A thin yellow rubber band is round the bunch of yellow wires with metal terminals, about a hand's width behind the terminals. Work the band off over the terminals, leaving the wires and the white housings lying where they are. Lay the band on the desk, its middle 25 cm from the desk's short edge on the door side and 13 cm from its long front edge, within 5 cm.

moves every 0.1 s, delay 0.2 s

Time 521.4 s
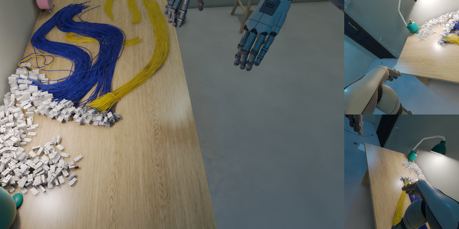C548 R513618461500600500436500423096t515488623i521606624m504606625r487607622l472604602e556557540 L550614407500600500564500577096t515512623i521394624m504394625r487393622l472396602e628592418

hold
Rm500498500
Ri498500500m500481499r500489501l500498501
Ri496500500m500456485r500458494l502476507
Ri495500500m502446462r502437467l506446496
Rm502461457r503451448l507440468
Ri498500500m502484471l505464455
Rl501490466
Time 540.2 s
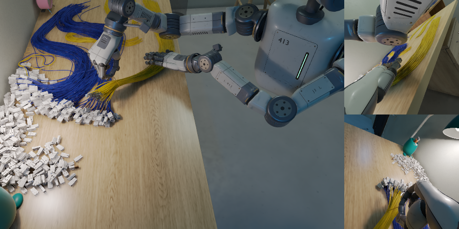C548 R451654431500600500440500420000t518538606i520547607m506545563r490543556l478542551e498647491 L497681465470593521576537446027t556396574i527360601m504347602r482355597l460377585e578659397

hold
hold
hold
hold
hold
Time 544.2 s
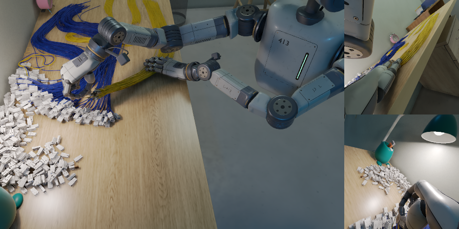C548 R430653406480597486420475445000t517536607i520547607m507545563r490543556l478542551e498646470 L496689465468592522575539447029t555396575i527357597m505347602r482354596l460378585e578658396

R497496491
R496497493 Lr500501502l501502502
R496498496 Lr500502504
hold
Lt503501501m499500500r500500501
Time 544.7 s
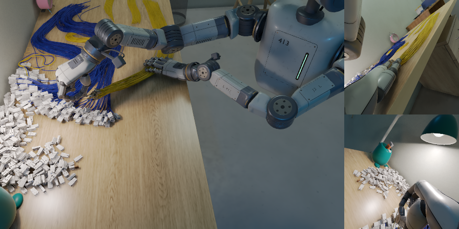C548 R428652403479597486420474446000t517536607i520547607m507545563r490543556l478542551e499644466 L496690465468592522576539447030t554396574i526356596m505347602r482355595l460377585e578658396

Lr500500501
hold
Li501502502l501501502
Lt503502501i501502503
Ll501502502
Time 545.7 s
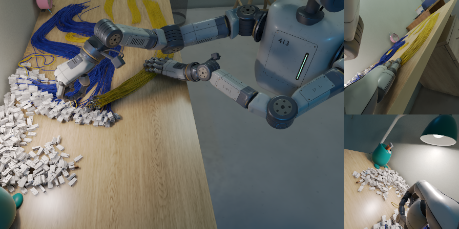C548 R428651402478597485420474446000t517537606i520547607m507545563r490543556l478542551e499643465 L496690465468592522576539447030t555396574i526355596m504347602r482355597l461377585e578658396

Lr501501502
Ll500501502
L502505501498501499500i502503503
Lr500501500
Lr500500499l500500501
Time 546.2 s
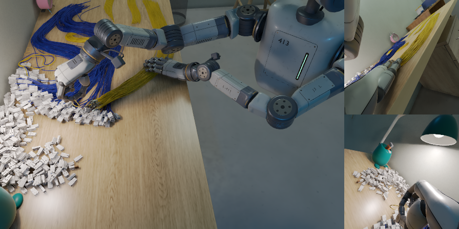C548 R428652402479597486420474446000t517537606i520547607m507545563r490543556l478542551e499643465 L496690465468592523576539448030t556396575i527356597m504347602r482354597l461378586e578658396

hold
Lt503502501r500500499
Lr500500499l500501500
Lr500500498
R500500500 Lr500500498
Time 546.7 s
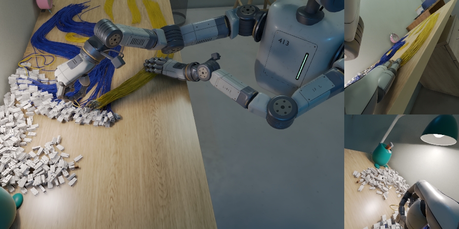C548 R428652402479597486420474446000t517537606i520547607m507545563r490543556l478542551e499643465 L496690465468592523576539447029t555396575i527357597m504347602r483355597l461377586e578658396

Lt503501500i501501502r500499497l500501500
Lr499498495l500501500
Li501501501r499497494l500501499
Lr499496492l500501499
Lr499495491l500501498
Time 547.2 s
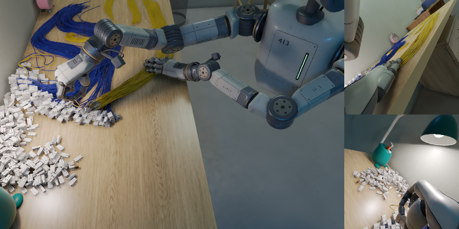C548 R428652402479597486420474446000t517537606i520547607m507545563r490543556l478542551e499643465 L496689465468592522575539447030t556396574i527356597m504347602r482355597l460378587e578658395

Lt502501501r500498496l500500497
Lr500502502l499497493
R499501499 L501506501t503502501i502502502r501504505
R500500497 L501507501t502502501m501500501r500503505l499497497
R503498493 Lt502502502i502503503r500502503l500501504
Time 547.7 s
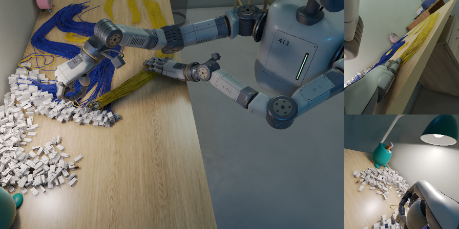C548 R428652402479597486420474446000t517537606i520547607m507545563r490543556l478542551e499643465 L496690465469592523576539447030t556396574i527356596m504346601r482352593l460376582e578658395

R502500493
R496508498 Lm501502502r500502502
R490509504 Li501503503r500502502l501502502
R488501506500500501500
R491496503499500501500 Lt502502503i501503504m500501500r500502502
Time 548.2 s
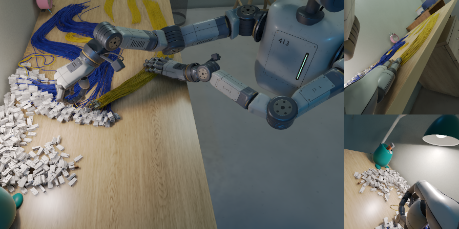C548 R427653400479597486420474446000t517537606i520547607m507545563r490543556l478542551e499643464 L496690465468592523575539448030t556396574i527356596m504346601r482354596l460376584e578658396

R499503496 Lm500501501r500502503
R504506492 Ll501501501
R503503493499500502500 Lt503503502
R501499497 Lt502502502l500500501
Ll500500501
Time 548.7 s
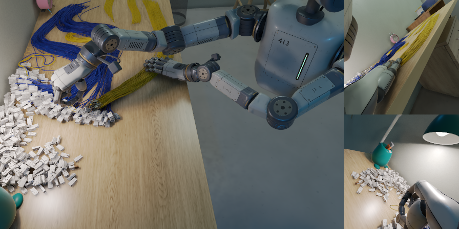C548 R425654399478596485420473446000t517537606i520547607m507545563r490543556l478542551e499642463 L496690465468592523575540448030t556396574i527356597m504347602r482355597l460377585e578658395

hold
Lr501502502
hold
Lr501502502
Lt501502502i501503503
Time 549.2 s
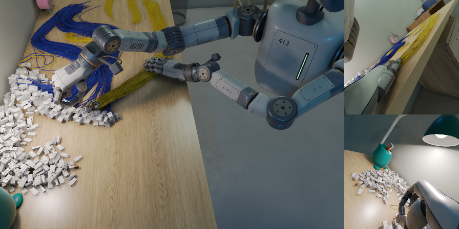C548 R426653399476596484421472446000t517537606i520547607m507545563r490543556l478542551e499643463 L496690465468592523575540448030t556396574i527357597m504347602r482355597l460377585e578658395

hold
Lm500500499
hold
hold
Lm500500501
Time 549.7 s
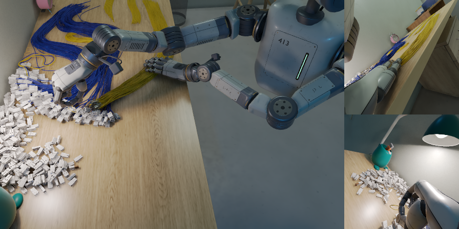C548 R426653399476596484421472446000t517537606i520547607m507545563r490543556l478542551e499643463 L496690465468592523575540448029t555396574i527357597m504347602r482355597l460377585e578658395

Lm500500501l500501500
hold
Li500502503
hold
hold
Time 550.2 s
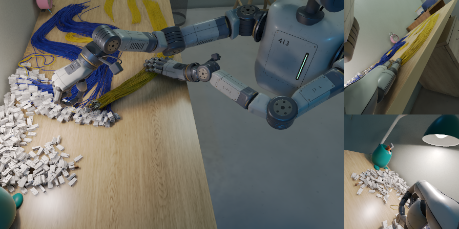C548 R426653399476596484421472446000t517537606i520547607m507545563r490543556l478542551e499643463 L496690465468592523575540448030t555396574i527357597m504347602r482355597l460378585e578658396

Lr501502502
Ll500500501
Li501503503
Lt501502502
Li501503503
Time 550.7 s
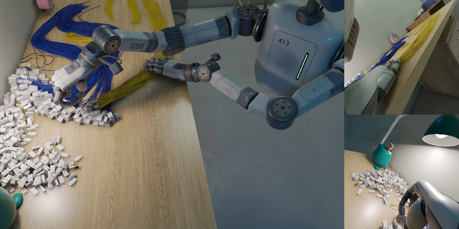C548 R426653399476596484421472446000t517537606i520547607m507545563r490543556l478542551e499643463 L496690465468592523575540448030t555396574i527356597m504347602r482355597l460377585e578658395

hold
Lt500501502
Lt499501502
Lt497500502
Lt496500502
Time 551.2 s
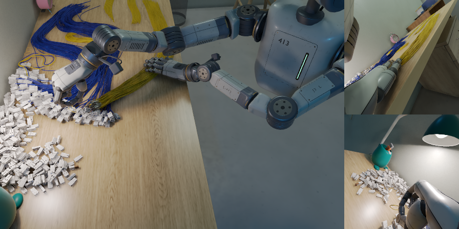C548 R426653399476596484421472446000t517537606i520547607m507545563r490543556l478542551e499643463 L496690465468592523575540448030t555396574i527357597m504347602r482355597l460377585e578658396

Ll501500500
hold
hold
hold
hold
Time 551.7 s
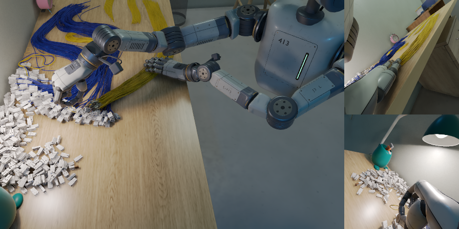C548 R426653399476596484421472446000t517537606i520547607m507545563r490543556l478542551e499643463 L496690465468592523575540447029t554396574i526357597m504347602r482355597l460377585e578658396

hold
Li502503503
hold
hold
Ll499500500
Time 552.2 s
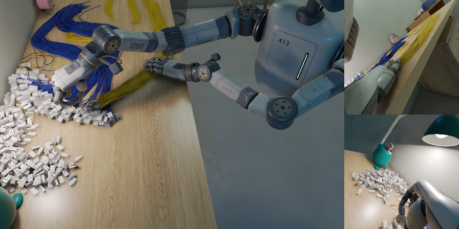C548 R426653399476596484421472446000t517537606i520547607m507545563r490543556l478542551e499643463 L496690465468592523575540447029t554396574i526357597m504347602r482355597l461377585e578658396

Lr502501502
Lt497500502
L502500499
L504490498
R506500498500499500500 L512483489e503486484
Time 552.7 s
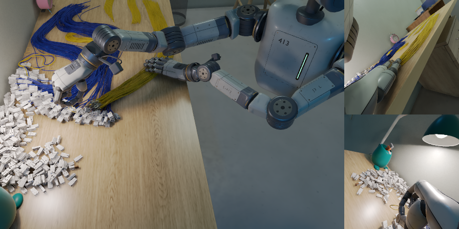C548 R426653399476596484421472446000t517537606i520547607m507545563r490543556l478542551e499643463 L496690465468592523575540447029t553396574i527357597m504347602r482354597l460377585e578658396

R517498494501498499500 L523480477t501500500i501500500r499500500e512480467
R529498490502496498500 L531485467t503500499i499498498r499499499e522485459
R541499486502494497500 L534493463500499499500t504500498r499499498e529495460
R548502485502493497500 L534498460500497499500i499498498r499499498
R550505485502493497500e501511504 L533499460500496499500r499498497
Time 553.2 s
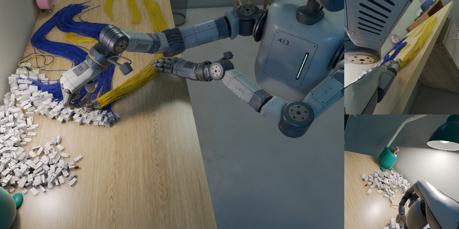C548 R435653396479597485423474442000t517537606i520547607m507545563r490543556l478542551e499645464 L507682454469593521576538447029t553396575i528358598m504347602r483355598l460377585e583652384

R550508485503493496500 L533500460500495499500r500498497
R549511485503493496500 L533501459500495499500e543505474
R549515485503493497500 L532502458499495498500r500498497
R548517485502493497500 L532502458499495498500
R545521484502493497500 L531502459500494499500r499497497
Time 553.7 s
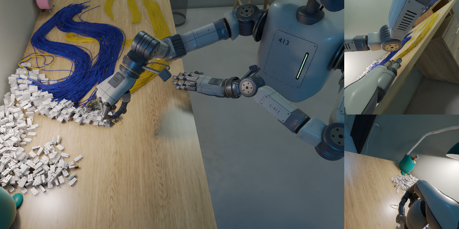C548 R461657388485598487429480432000t517538606i520547607m507545563r490543556l478542551e501652465 L525682433468593519580537453029t555396574i527356597m504347602r483357601l460377585e604654366

R541526481503493497500 L531503458500493499500
R529528480502495497500 L531503458499494498500r500497496
R516529479501497498500 L532503457499494498500r500498497
R504525483 L530502459500494499500r500500499
R499519487 L530503459500494499500r500501501
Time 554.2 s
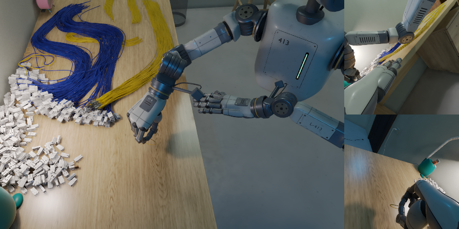C548 R482670378491599489436486424000t517538606i520547607m507545563r490543556l478542551e504660461 L542683410468594514586535463029t555396574i527356597m504347602r482355597l460377585e631651357

R498511492 L527502464499494499500
R499504497 L521502472499495499500
L512501484500498499500
L505501493
hold
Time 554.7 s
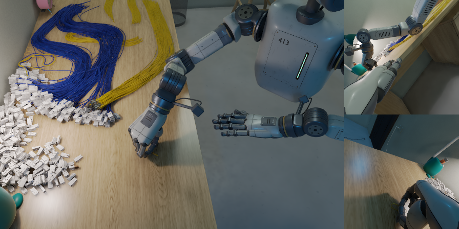C548 R482676373491599489437486424000t517538606i520547607m507545563r490543556l478542551e507663458 L556684391467594510589535472029t555396574i527356597m504347602r482355598l460377585e655646359

hold
hold
hold
hold
hold
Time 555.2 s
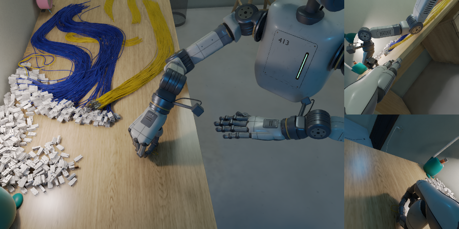C548 R482676373491599489437486424000t517538606i520547607m507545563r490543556l478542551e507663458 L556684391467594510590534472029t555396574i527356597m504347602r482355598l460377585e657645359

hold
hold
hold
hold
hold
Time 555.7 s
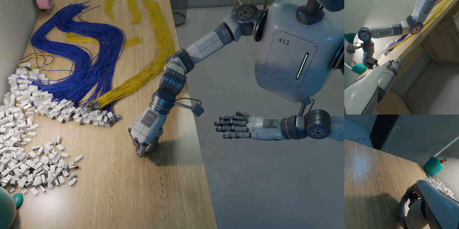C548 R482676373491599489437486424000t517538606i520547607m507545563r490543556l478542551e507663458 L556684391467594510590534472029t555396574i527356597m504347602r482355598l460377585e657645359

hold
hold
hold
hold
hold
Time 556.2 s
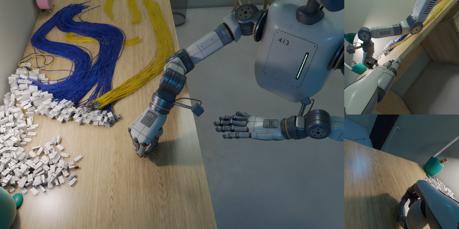C548 R482676373491599489437486424000t517538606i520547607m507545563r490543556l478542551e507663458 L556684391467594510590534472029t555396574i527356597m504347602r482355598l460377585e657645359

hold
hold
hold
hold
hold
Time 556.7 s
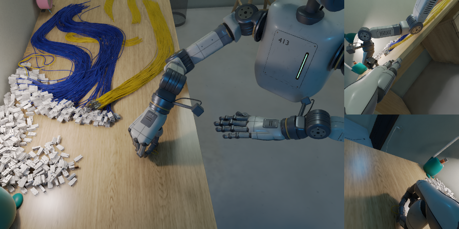C548 R482676373491599489437486424000t517538606i520547607m507545563r490543556l478542551e507663458 L556684391467594510590534472029t555396574i527356597m504347602r482355598l460377585e657645359

hold
hold
hold
hold
hold
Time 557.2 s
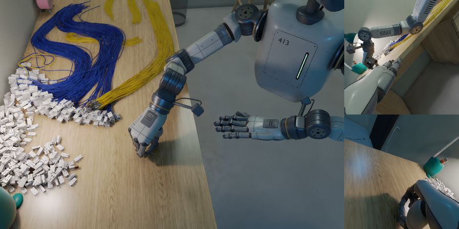C548 R482676373491599489437486424000t517538606i520547607m507545563r490543556l478542551e507663458 L556684391467594510590534472029t555396574i527356597m504347602r482355598l460377585e657645359

hold
hold
Rt501506498i501496497
R500499500t500497503i499507503m500499503r500499502l500499501
R500498500t498482509i496525509m500499505r500498507l501499503
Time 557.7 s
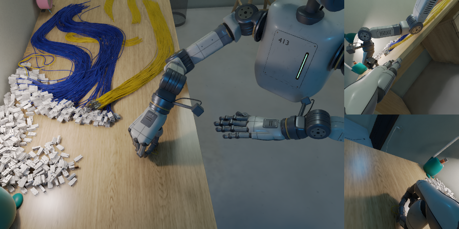C548 R482676373491599489437486424000t517538606i520547607m507545563r490543556l478542551e507663458 L556684391467594510590534472029t555396574i527356597m504347602r482355598l460377585e657645359

R500497500t498476508i496531509m500499510r500498506l501498508
R500497500t498480505i497527505m500500509
R500499500t497483502r500500502l500499504
Rt497486501r500500502l500500502
R500501500t498488501r500500502
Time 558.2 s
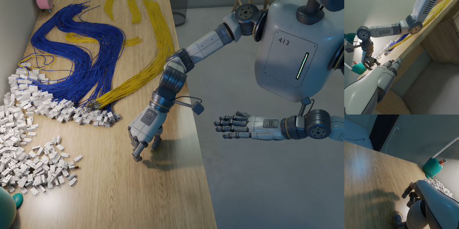C548 R482675373491599489437486424030t515517614i515581617m507544574r490540562l479539558e507662458 L556684391467594510590534472029t555396574i527356597m504347602r482355598l460377585e657645359

R500500500t499491500r500500502
Rt500493500r500500502
R500500501t503496500
R500499501t504498500
R500498500t504500500
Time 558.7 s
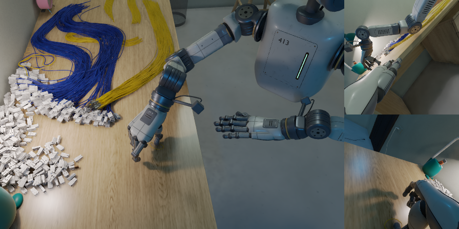C548 R482674373491599489437486424044t512504615i515584616m507544574r490540566l479539560e507661457 L556684391467594510590534472029t555396574i527356597m504347602r482355598l460377585e657645359

R500498500t502502500
R500497500t500505501
R500497500t499505500
hold
R500498500
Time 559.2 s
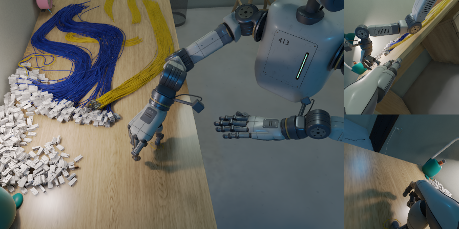C548 R482673373491599489437486424042t516507616i515584616m507544574r490540566l479539560e507661457 L556684391467594510590534472029t555396574i527356597m504347602r482355598l460377585e657645359

R500495500
R501491501
R501486502
R501481502
R501472501
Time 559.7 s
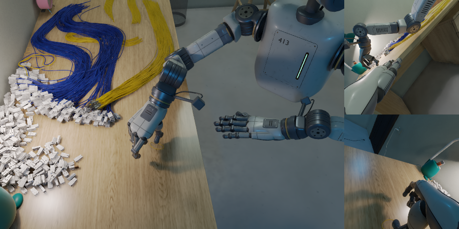C548 R482670373491599489437486424040t515509615i515584616m507544574r490540566l479539560e506660457 L556684391467594510590534472029t555396574i527356597m504347602r482355598l460377585e657645359

R501463501
R501455501
R501452500
R500459500
R500468500
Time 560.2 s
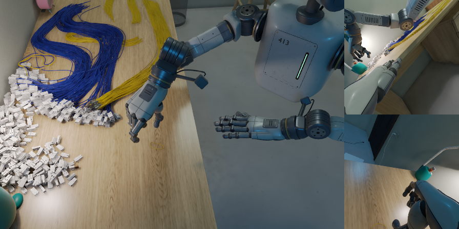C548 R483651374491599489437486424040t515509615i515584616m507544574r490540566l479539560e505651452 L556684391467594510590534472029t555396574i527356597m504347602r482355598l460377585e657645359

R500483500
hold
R500500500
hold
hold
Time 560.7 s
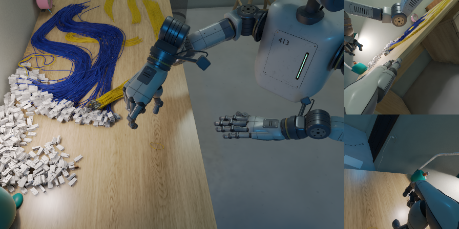C548 R483640374491599489437486424040t515509615i515584616m507544574r490540566l479539560e505641448 L556684391467594510590534472029t555396574i527356597m504347602r482355598l460377585e657645359

hold
hold
hold
hold
hold
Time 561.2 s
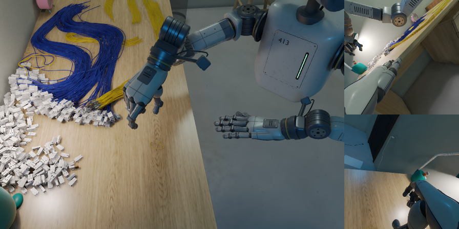C548 R483640374491599489437486424040t515509615i515584616m507544575r490540566l479539560e505641448 L556684391467594510590534472029t555396574i527356597m504347602r482355598l460377585e657645359

hold
